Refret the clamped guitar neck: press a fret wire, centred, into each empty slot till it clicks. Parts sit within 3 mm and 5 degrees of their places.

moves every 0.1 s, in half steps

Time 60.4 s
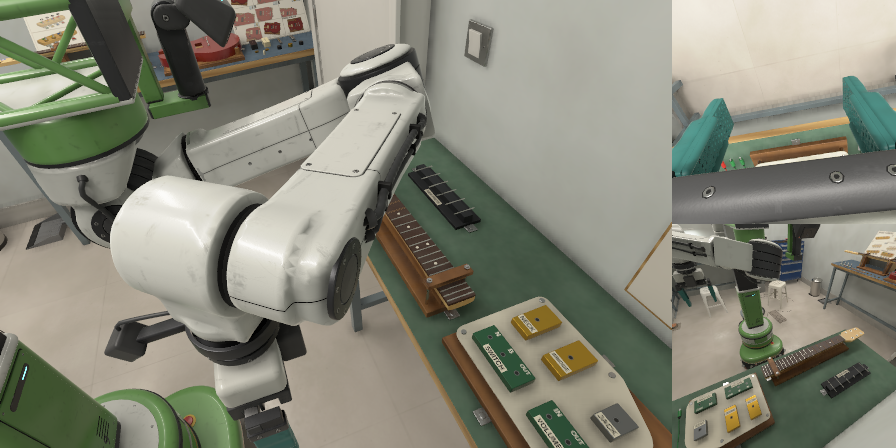C542 R476599291500600500469500595094e511552365

hold
B503501500
B511502500
B519504500
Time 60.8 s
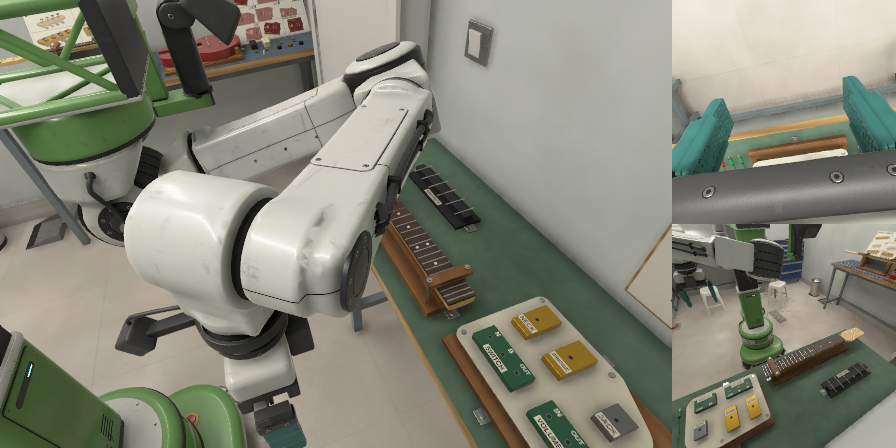C542 R479599293500600500469500595094e513552366

B522505500
B521505500
B515504500
B507502500
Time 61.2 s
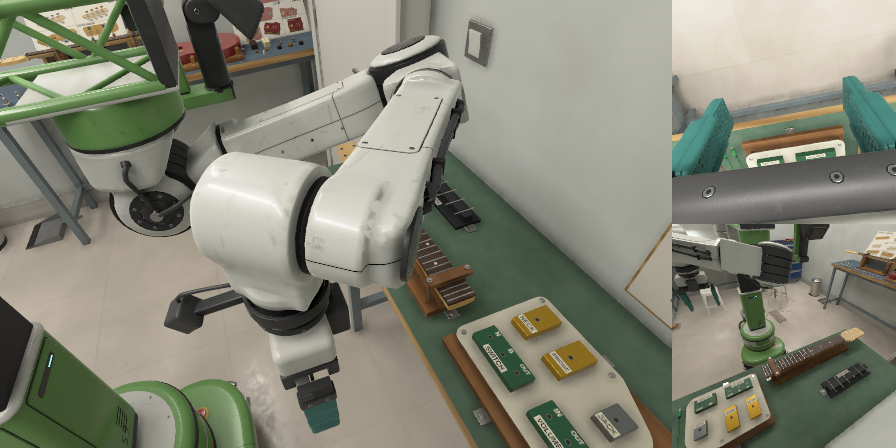C542 R486599297500600500469500595094e521552371

hold
hold
hold
hold
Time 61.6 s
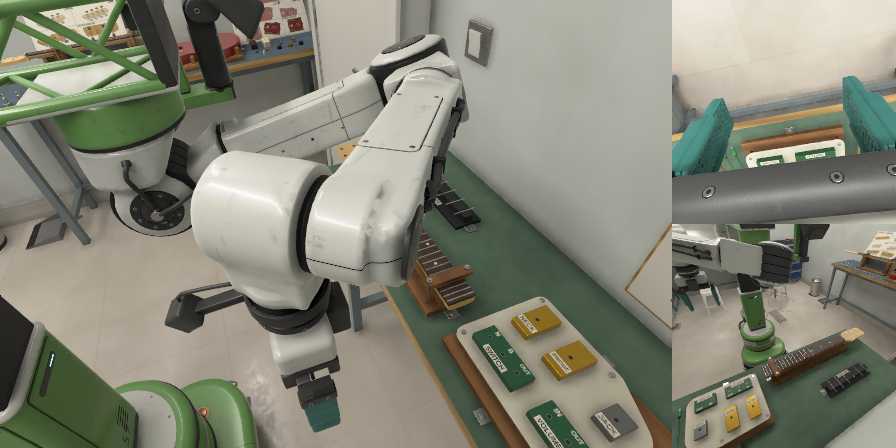C542 R486599297500600500469500595094e521552371

R501502503500502500492
R509514516500506500500
R520528533500512500500
R535542556500520500500
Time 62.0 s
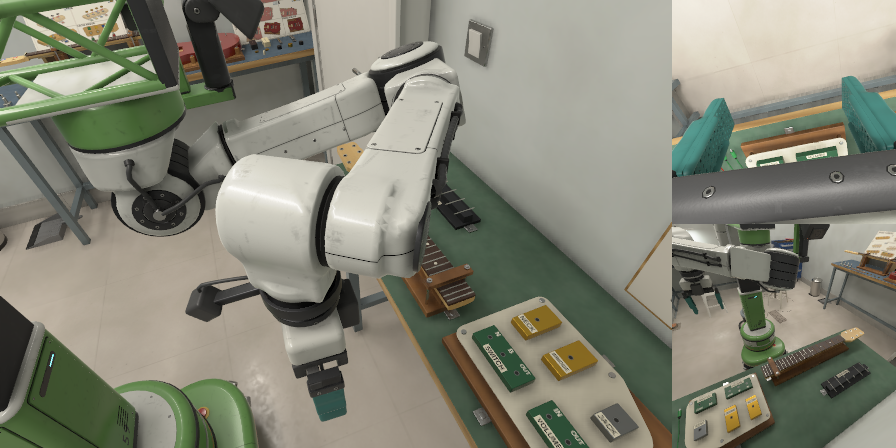C542 R489603302500600500476500597088e521555376

R545552573500528500500
R552552584500530500500
R553546586500530500500e460552611
R554540589501530498500e445516612
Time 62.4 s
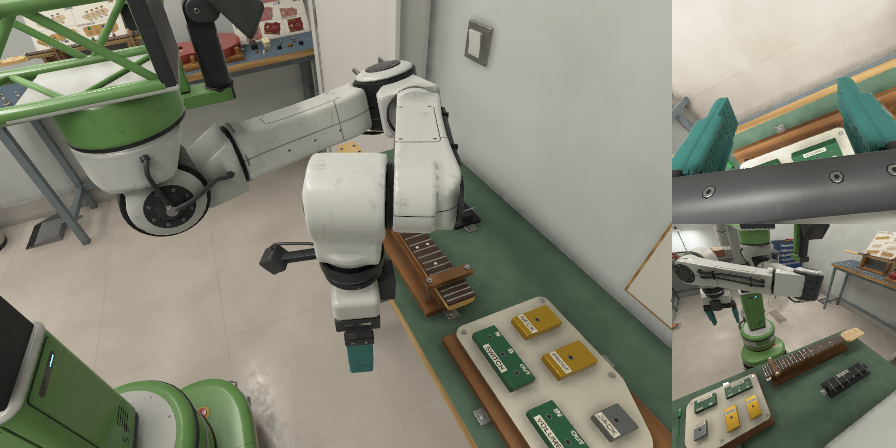C542 R500614320499600499497501600086e516568397

R555538591503532499500e438508607
R555532591503532499500e437524600
R557530592500530500500e433534588
R557526592500530500500
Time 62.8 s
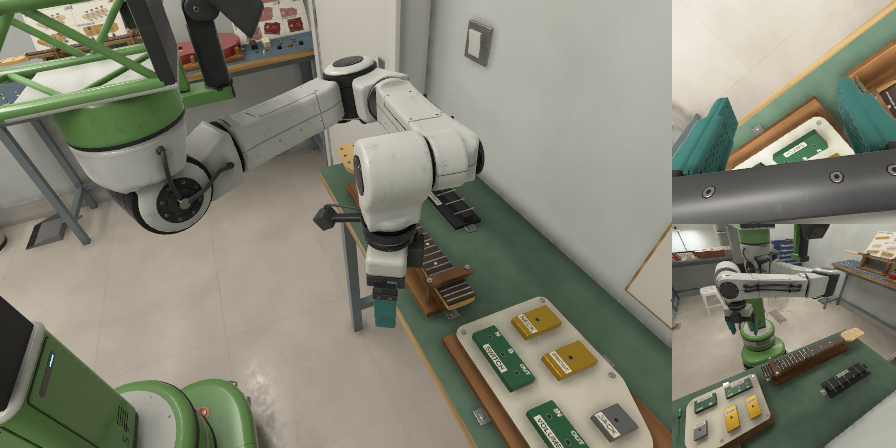C542 R512621339500600500520501598086e502572418

R557524594501532498500
R557520592501532498500
R559520595503530499500
R559520595502530501500
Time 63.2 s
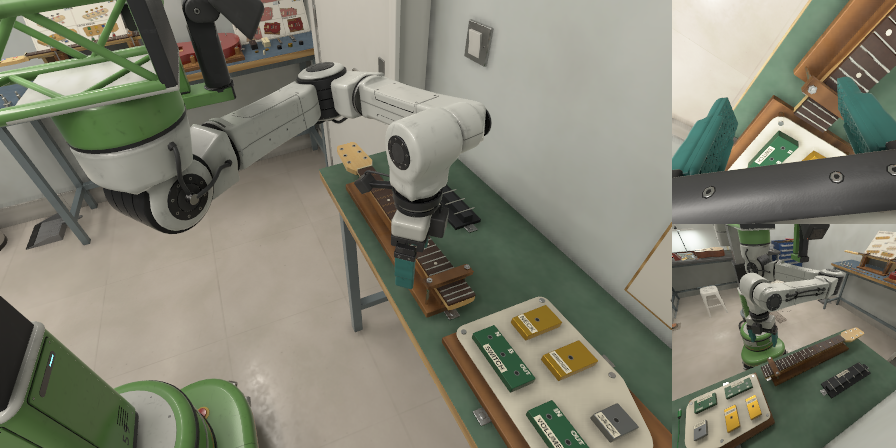C542 R524626359500600500542500591086e488578431

R559518595500532500500e451506533
R559516595501532498500e459518525
R558516595501530498500
R557518592501530498500
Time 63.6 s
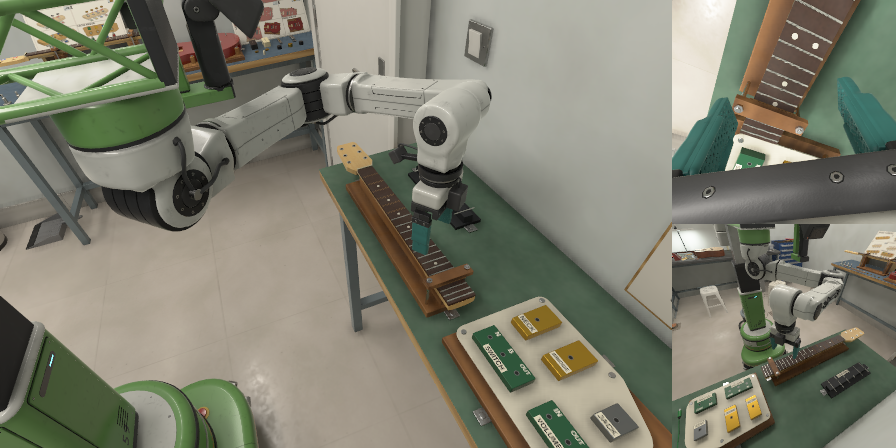C542 R536629380500600499561501579086e479582437

R559516593501532498500e485514507
R559518593503532499500
R557520592503530499500
R557522592501530498500
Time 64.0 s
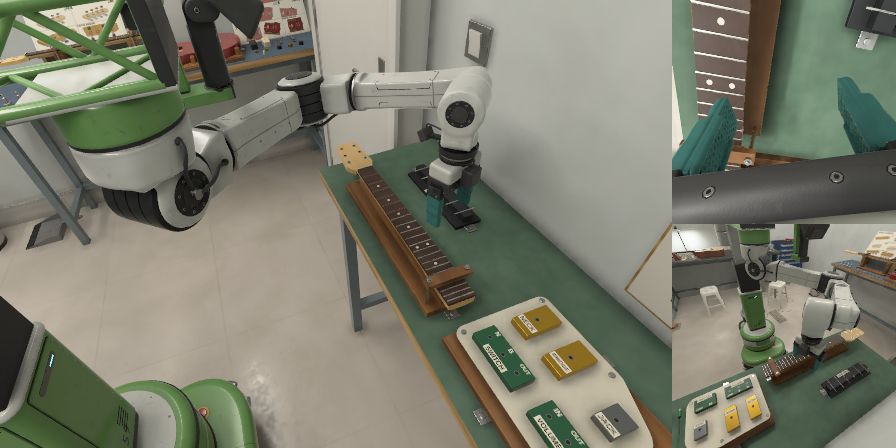C542 R548634400500600500577500563086e476585438

R557526592500532500500
R558532590501532498500
R556538583501530498500
R547546569501526498500
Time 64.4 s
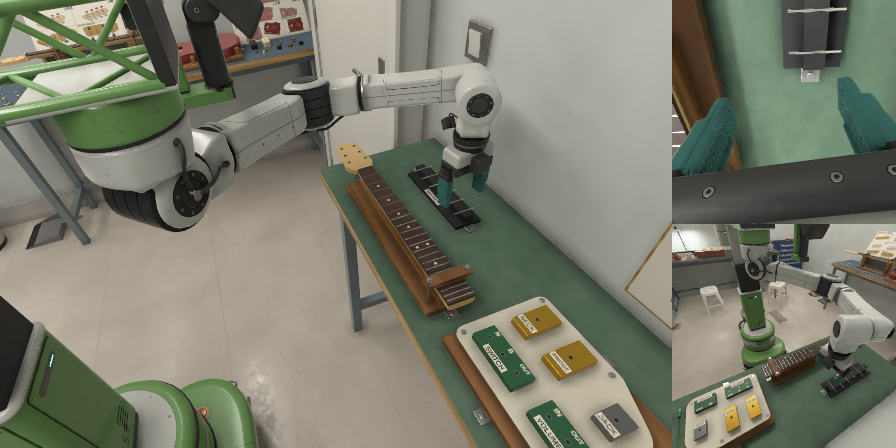C542 R560641419500600499589501545086e479586436

R535548554503524499500
R524538533503518499500e512510490
R513526516501510498500e508504495
R507514503501504498500
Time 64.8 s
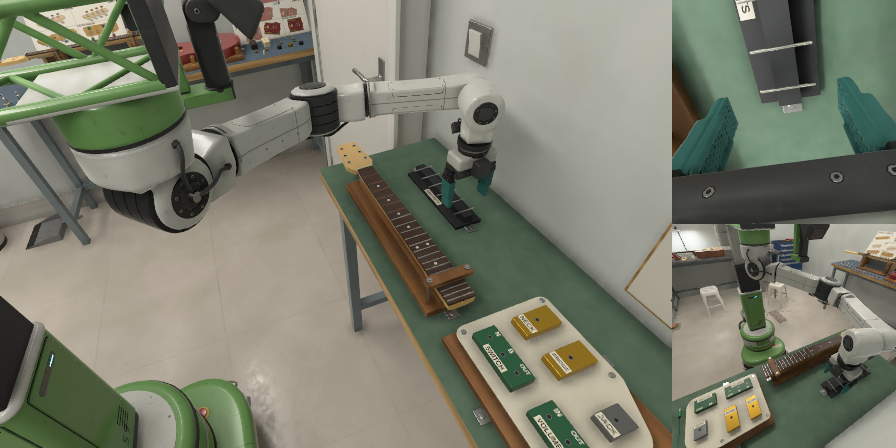C542 R564649425500600500594500535086e482589434

R503504499
hold
hold
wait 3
R501498498
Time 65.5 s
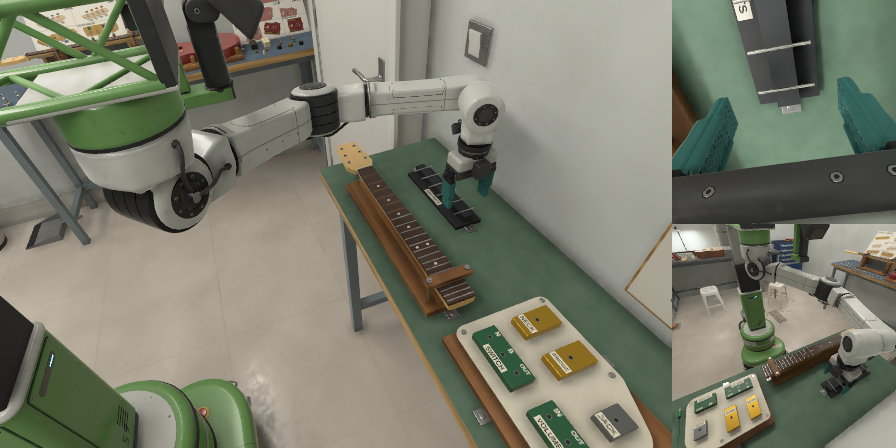C542 R564649425500600500594500535086e482589434

hold
hold
hold
R501518498
R501538496
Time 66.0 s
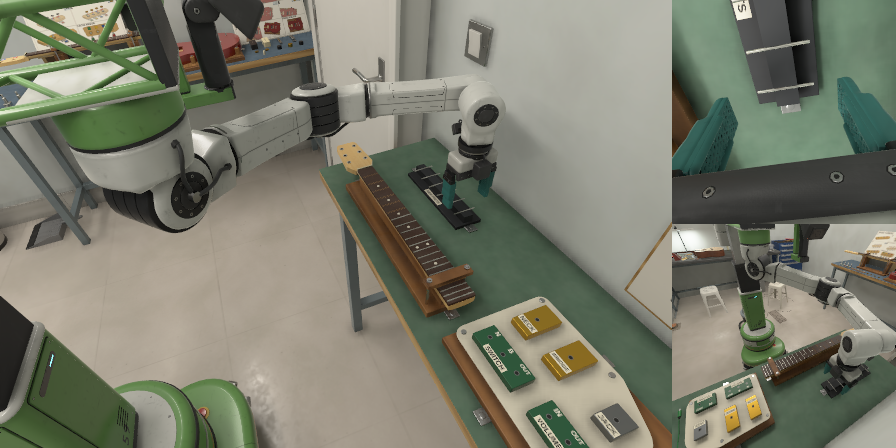C542 R564650425500600500594500535086e482590434

R501544496500502500500
R503534499500502500480
R500524500
R500516500
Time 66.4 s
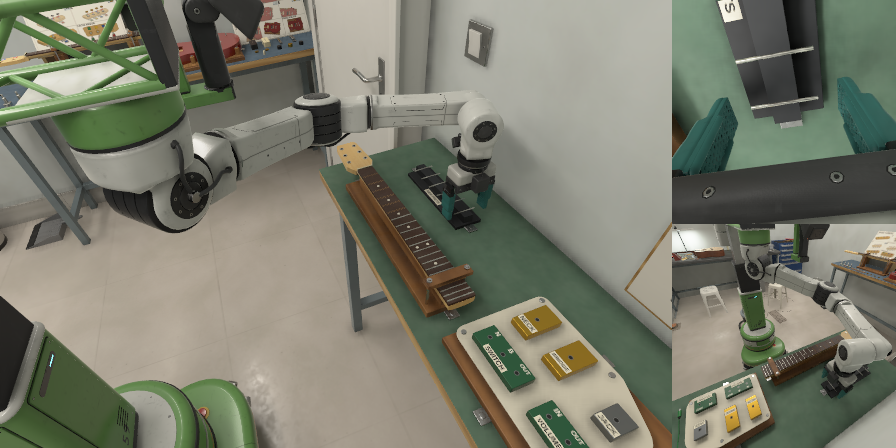C542 R565658424500600500594500534086e483594433

hold
hold
R500498500500500500475
hold
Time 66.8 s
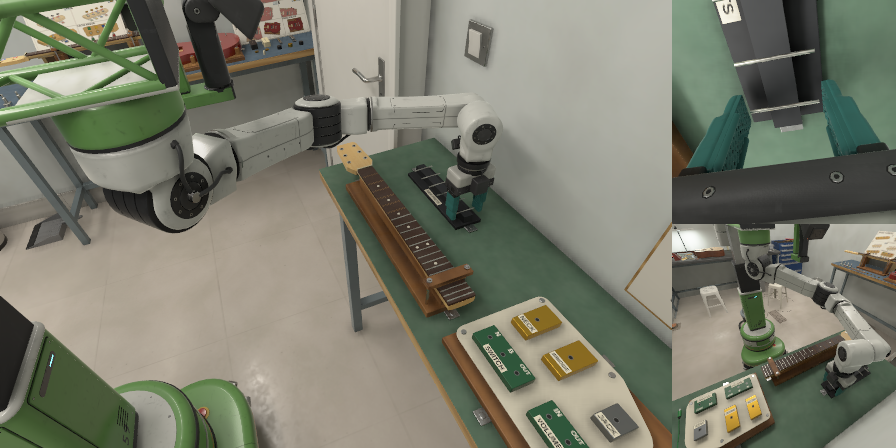C542 R565659424500600500594500534057e483594432

hold
R498500499
hold
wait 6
R500492500
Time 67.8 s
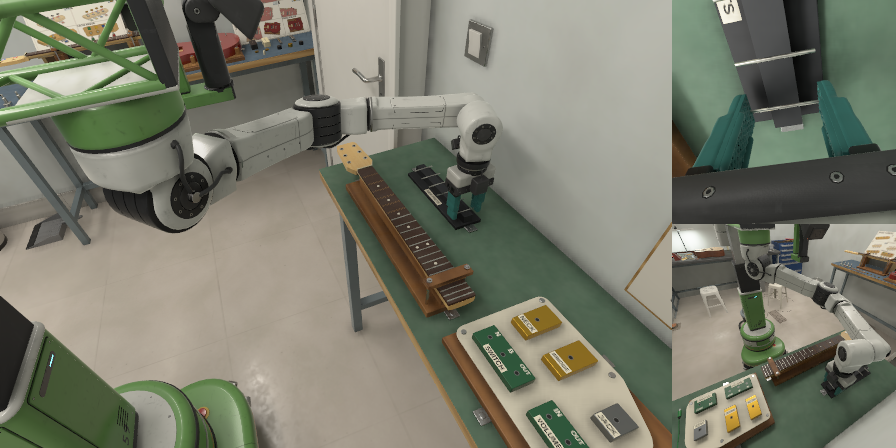C542 R565659424500600500594500534055e482595432

R498482499
R490458498
R480440497e482466519
R453430493
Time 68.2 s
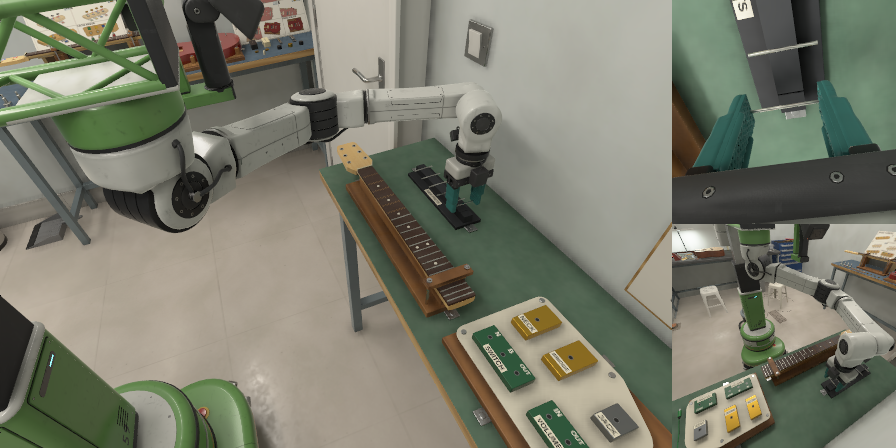C542 R563651424501600500594499534055e480590435

R427434485
R406446482
R396464480e415490539
R391482478e411500533
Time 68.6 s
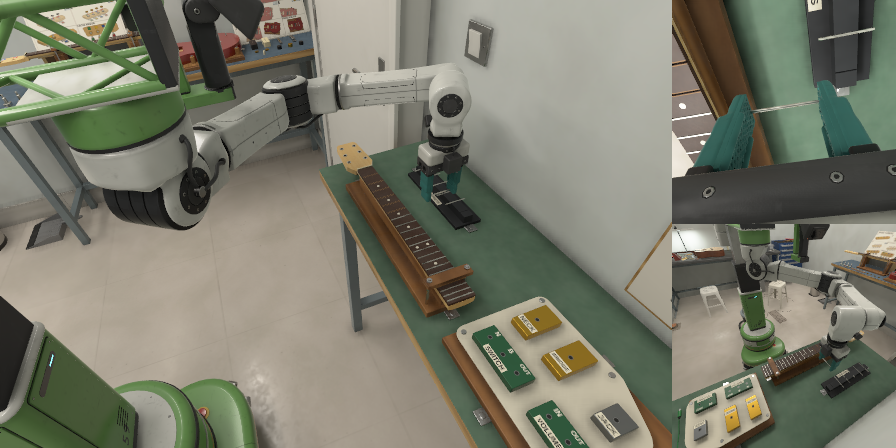C542 R545640421501600501594499534055e465587443

R393494479e411508526
R407506480e425510519
R427514485
R455518489
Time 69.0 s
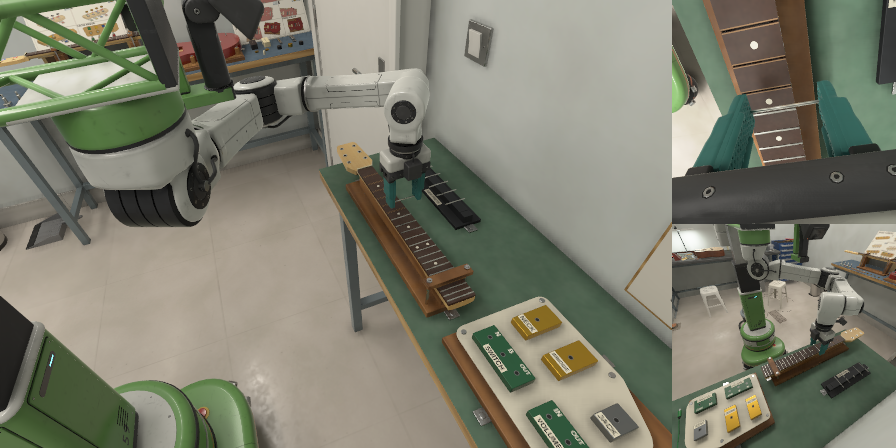C542 R525640417501600500594499534055e448588447

R476518495
R491512496
hold
hold
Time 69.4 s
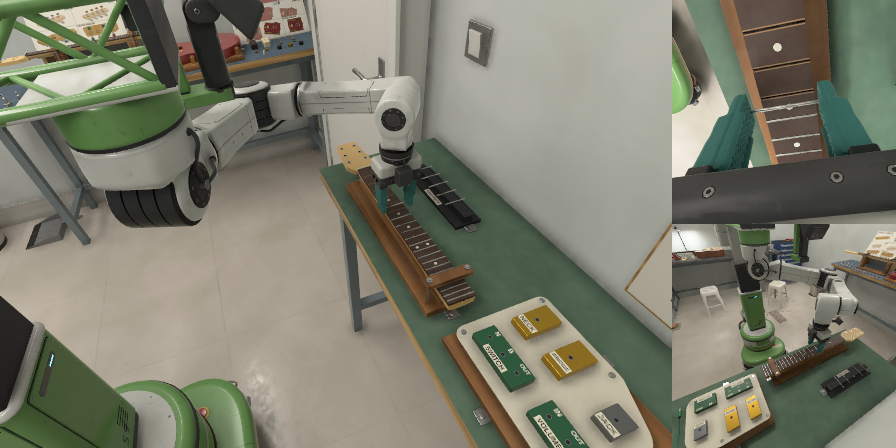C542 R522643416500600500594500534055e446590447

R501508503
R503518503
R504518501
R502512501
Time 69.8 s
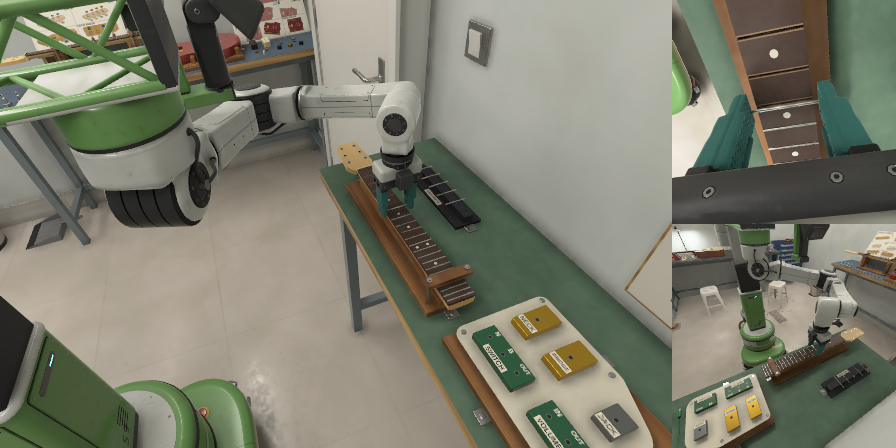C542 R523646416500600500594500534055e446592447

R500508500
R500508500
R500508500
R500508500
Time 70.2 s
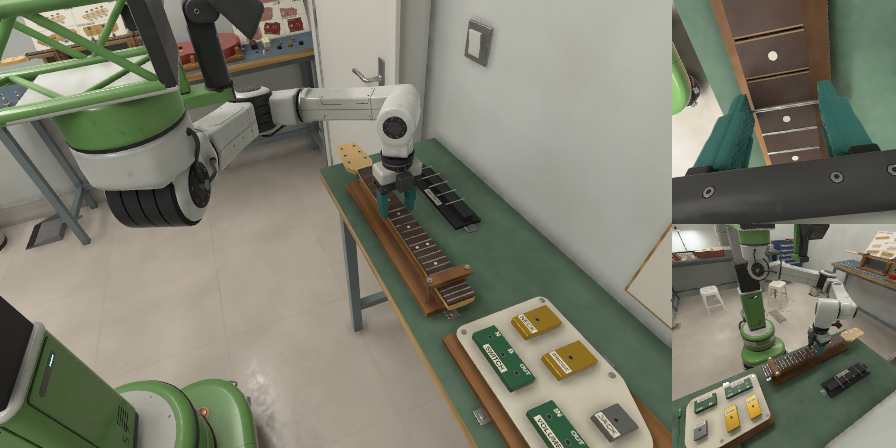C542 R523647416500600500594500534055e446593447

R498512499
R498518499
hold
hold
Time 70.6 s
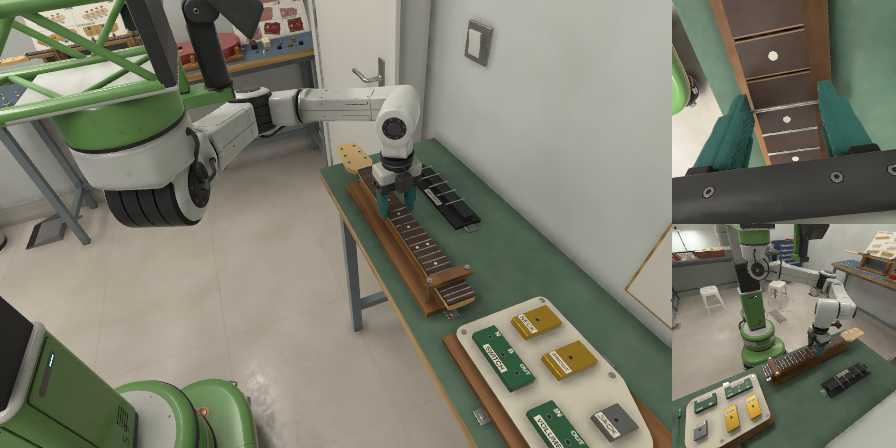C542 R523648416501600500594500534055e446593447

R500508500499500502510
R500502500
R500500500
hold
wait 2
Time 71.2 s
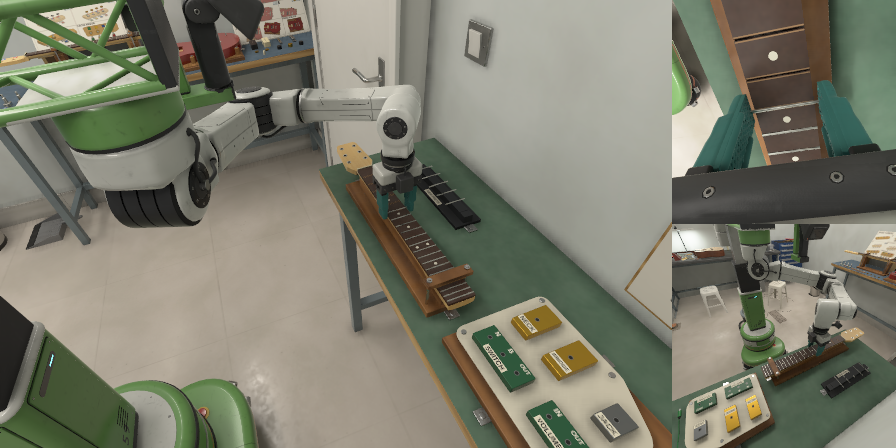C542 R523648416500600500594500534055e446593447

hold
hold
hold
R500496500
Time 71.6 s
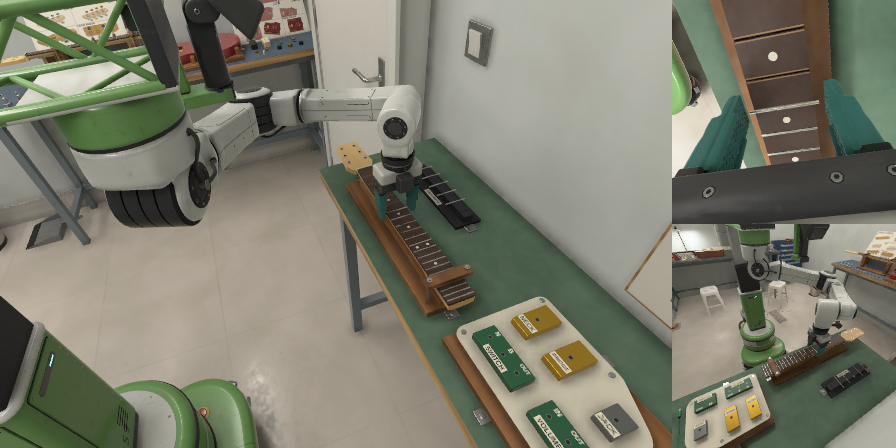C542 R523648416500600500594500534065e446593447

R500488500
R504476501500500500511
R522468510
R547466522e537474497
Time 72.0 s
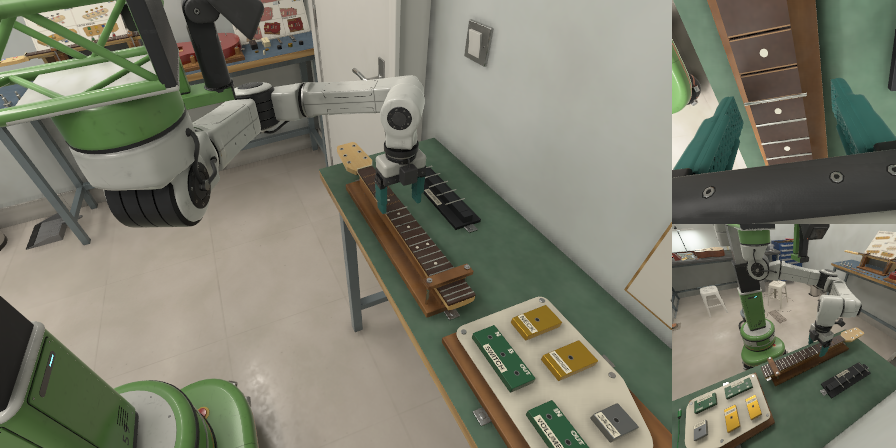C542 R526643418500600499594501534076e448591447

R572478531e557476491
R588490537e570480485
R594504540
R593512541
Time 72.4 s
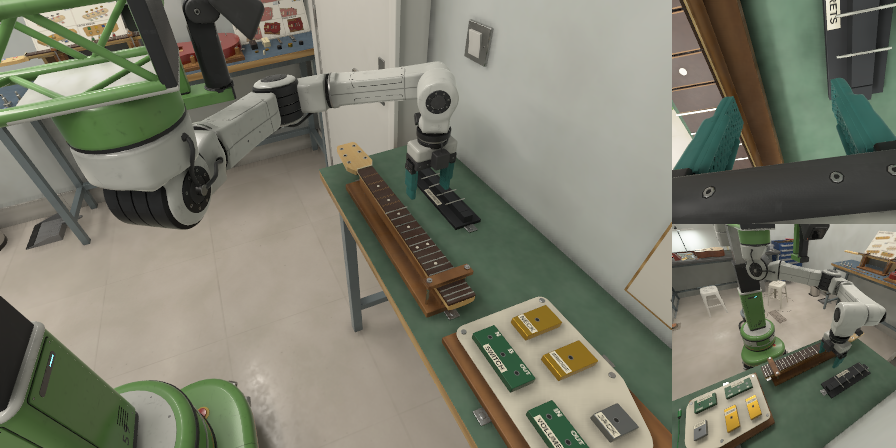C542 R544641426499600499594501534076e462587444

R590526540503500499500
R584538538
R564548528
R542550520e536514477
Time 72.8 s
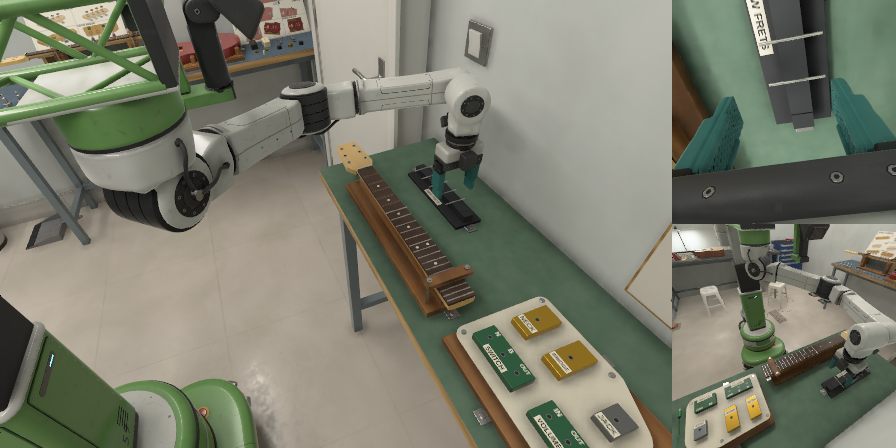C542 R560649433499600499594501534076e476589437

R522540510
R509528505
hold
R500504500
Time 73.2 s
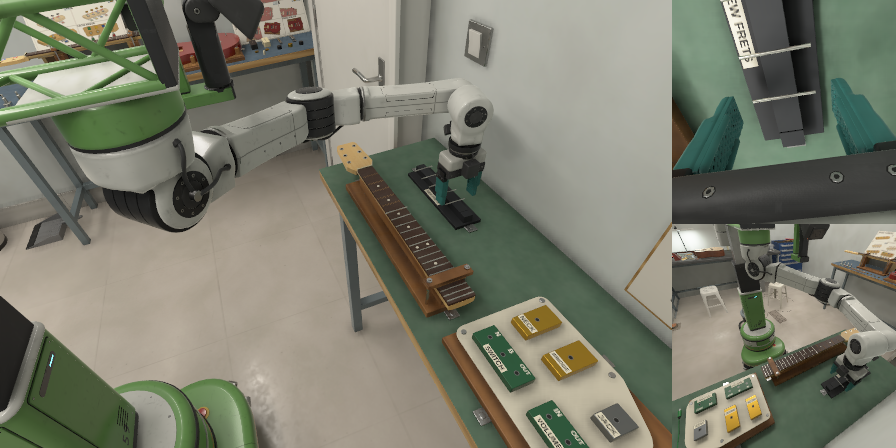C542 R562654434500600500594500534076e479591435

hold
hold
R498512499
R498524499500500500490
R498524499
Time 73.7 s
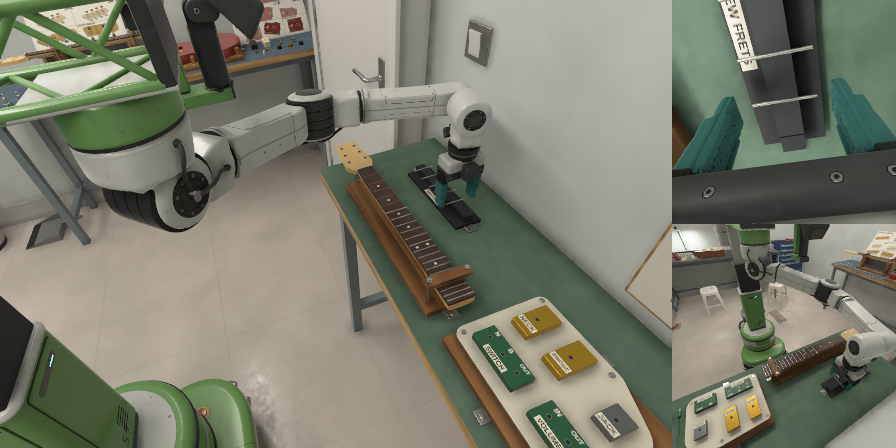C542 R561657434500600500594500534076e479593435

R501514498
R500506500
hold
hold
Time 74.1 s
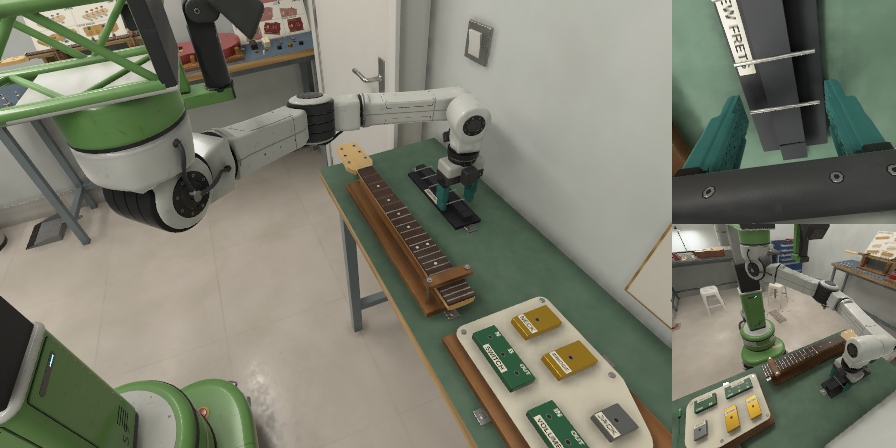C542 R561659434500600500594500534066e479594435

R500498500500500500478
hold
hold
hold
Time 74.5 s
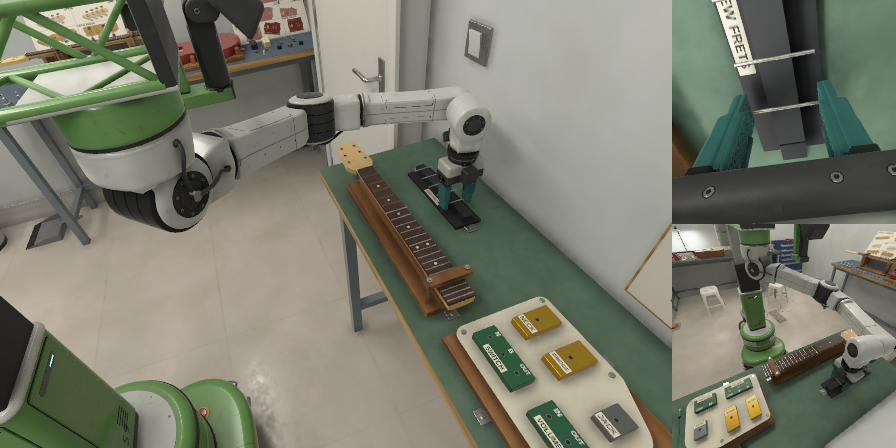C542 R562659434500600500594500534055e479594435

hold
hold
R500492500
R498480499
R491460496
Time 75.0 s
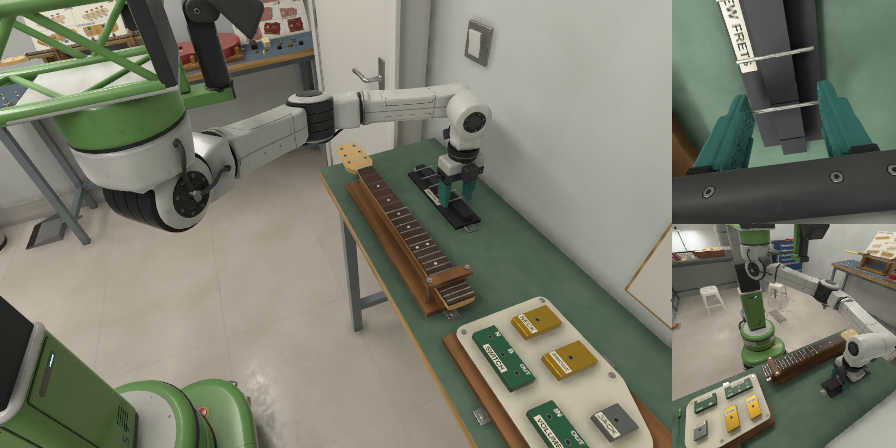C542 R561656434500600500594500534055e479593435

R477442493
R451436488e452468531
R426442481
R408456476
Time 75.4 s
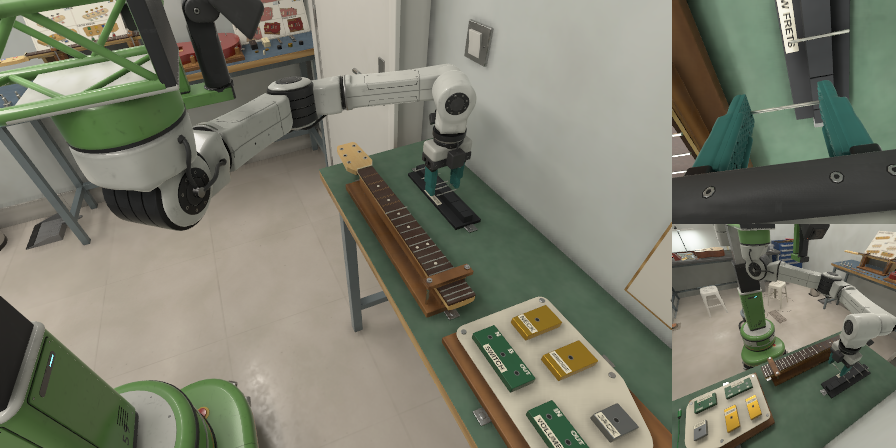C542 R550644431500600501594499534056e470588441

R401470474
R395484473e410502528
R397496472e412502523
R411508475
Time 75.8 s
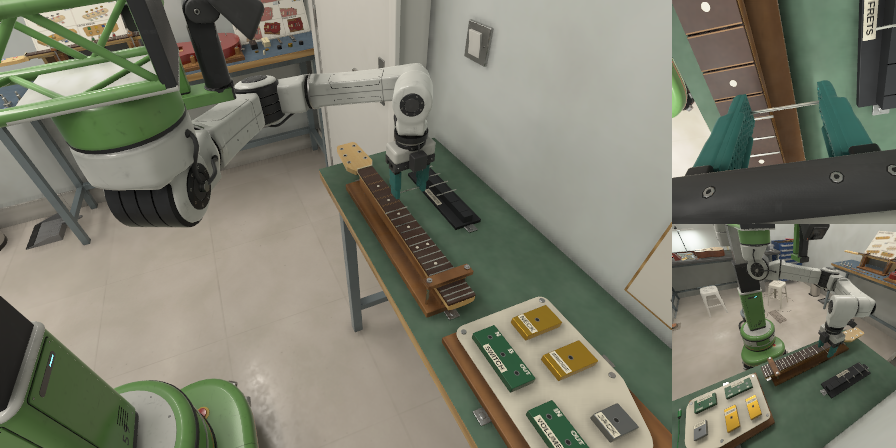C542 R528641425500600501594499534055e451588447

R430516480
R456520488
R477518493
R493510497
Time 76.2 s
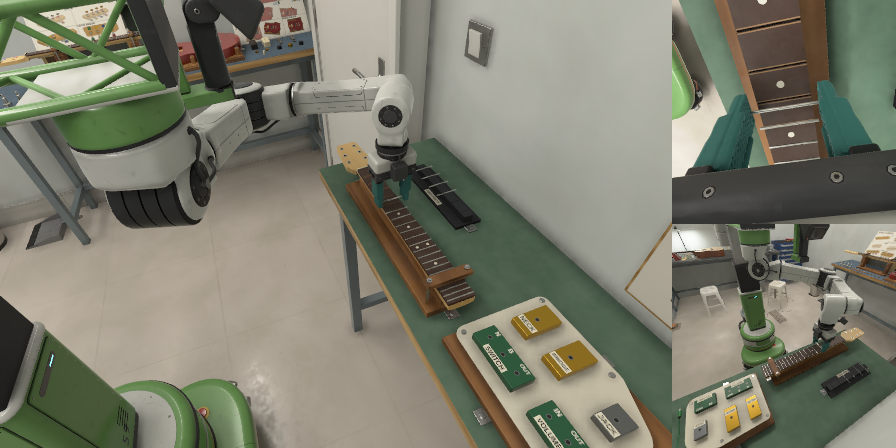C542 R520645423500600500594500534055e442591448

hold
R500500500
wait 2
R500506500
R500510500
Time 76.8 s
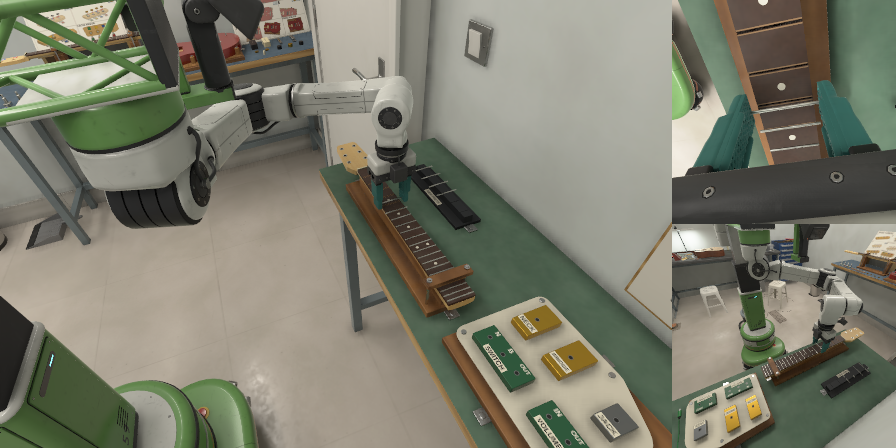C542 R520646423500600500594500534055e442591448

R500510500
R500508500
R500510500
R500510500
